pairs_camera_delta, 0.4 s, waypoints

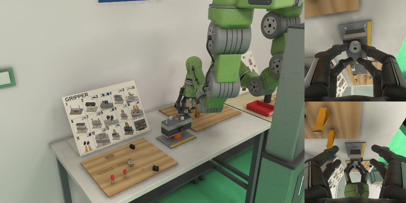R 309 -31 1506, -35 93 11, 60 31 -74, 72, tips 19 -44 146, 18 44 146, -18 44 146, -18 -44 146. L 168 56 1433, -17 94 30, 45 34 -82, 25, tips 18 20 147, 18 -21 147, -18 -12 147, -18 12 147. Base. Camera 762, -2 -92 -40

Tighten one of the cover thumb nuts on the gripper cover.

R: position x=+0 y=+0 z=+0 rotation rx=+0.0 ry=+0.0 rz=-0.1 grip=+1 thumb thumb_x=+0 thumb_y=+0 thumb_z=+0 middle middle_x=+0 middle_y=+0 middle_z=+0 ring ring_x=+0 ring_y=+0 ring_z=+0 | L: position x=-2 y=-2 z=+6 rotation rx=+0.6 ry=+23.9 rz=+10.0 grip=-21 thumb thumb_x=+0 thumb_y=-37 thumb_z=-21 index index_x=+0 index_y=+49 index_z=-33 middle middle_x=+0 middle_y=+43 middle_z=-33 ring ring_x=+0 ring_y=-44 ring_z=-33 | base forward=+0 left=+0 turn_left=+0.0
